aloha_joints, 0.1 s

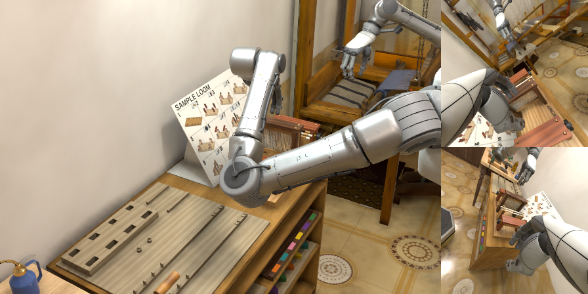R joints 51 55 -26 96 99 -87 -40, 648 -268 1003, 0 0 -100, 12 99 0, 33, tips 15 26 135, 26 75 136, 7 75 136, -11 43 71. L joints 39 46 -15 121 81 -91 -6, 577 195 1012, -2 -3 -100, -40 92 -2, 54, tips 13 -16 134, 26 -85 135, 7 -86 135, -11 -43 70. Torso joints 707. Base. Camera -424 1069 1678, 71 -49 -51, -58 -81 -2
[0.689, 0.808, -0.260, 2.114, 1.416, -1.590, -0.104, 0.52, 0.013, -0.016, 0.134, 0.026, -0.085, 0.135, 0.007, -0.086, 0.135, -0.011, -0.043, 0.070, 0.884, 0.960, -0.453, 1.680, 1.723, -1.525, -0.691, 0.31, 0.015, 0.026, 0.135, 0.026, 0.075, 0.136, 0.007, 0.075, 0.136, -0.011, 0.043, 0.071, 0.707, 0.000, 0.000, 0.000]

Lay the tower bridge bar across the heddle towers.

[0.613, 0.885, -0.145, 2.165, 1.517, -1.624, -0.126, 0.52, 0.013, -0.016, 0.134, 0.026, -0.085, 0.135, 0.007, -0.085, 0.135, -0.011, -0.043, 0.071, 0.883, 0.959, -0.454, 1.679, 1.721, -1.524, -0.692, 0.31, 0.015, 0.026, 0.135, 0.026, 0.075, 0.136, 0.006, 0.075, 0.136, -0.011, 0.044, 0.071, 0.708, 0.000, 0.000, 0.000]
